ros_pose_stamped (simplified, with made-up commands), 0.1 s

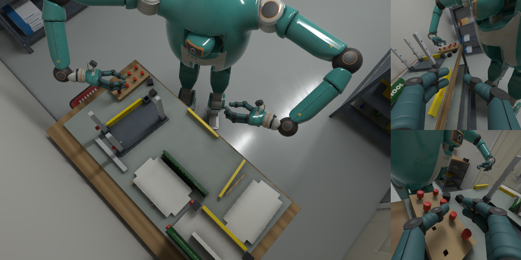R 302 -327 86, -19 94 -27, 88 28 37, 23, tips 0 -21 145, 12 20 146, -12 20 147. L 366 148 124, -30 -91 -27, -85 38 -36, 25, tips 0 22 145, 12 -21 147, -12 -21 146. Base. Camera 830 71 1092, -34 -4 -94, -17 99 1
right_pose: {position: {x: 0.3025, y: -0.3273, z: 0.0859}, orientation: {x: -0.376, y: -0.704, z: -0.467, w: 0.381}}
right_gripper: {position: 0.0235}
right_thumb: {thumb_x: 0.0000, thumb_y: -0.0209, thumb_z: 0.1455}
right_index: {index_x: 0.0115, index_y: 0.0197, index_z: 0.1462}
right_middle: {middle_x: -0.0115, middle_y: 0.0197, middle_z: 0.1471}
left_pose: {position: {x: 0.3659, y: 0.1476, z: 0.1235}, orientation: {x: 0.337, y: -0.723, z: 0.441, w: 0.411}}
left_gripper: {position: 0.0254}
left_thumb: {thumb_x: 0.0000, thumb_y: 0.0219, thumb_z: 0.1451}
left_index: {index_x: 0.0115, index_y: -0.0205, index_z: 0.1466}
left_middle: {middle_x: -0.0115, middle_y: -0.0206, middle_z: 0.1465}
base: {forward: 0.0000, left: 0.0000, turn_left: 0.000}

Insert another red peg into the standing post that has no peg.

right_pose: {position: {x: 0.3022, y: -0.3253, z: 0.0759}, orientation: {x: -0.374, y: -0.705, z: -0.469, w: 0.378}}
right_gripper: {position: 0.0231}
right_thumb: {thumb_x: 0.0000, thumb_y: -0.0213, thumb_z: 0.1455}
right_index: {index_x: 0.0115, index_y: 0.0198, index_z: 0.1461}
right_middle: {middle_x: -0.0115, middle_y: 0.0194, middle_z: 0.1471}
left_gripper: {position: 0.0256}
left_thumb: {thumb_x: 0.0000, thumb_y: 0.0215, thumb_z: 0.1452}
left_index: {index_x: 0.0115, index_y: -0.0209, index_z: 0.1467}
left_middle: {middle_x: -0.0115, middle_y: -0.0203, middle_z: 0.1467}
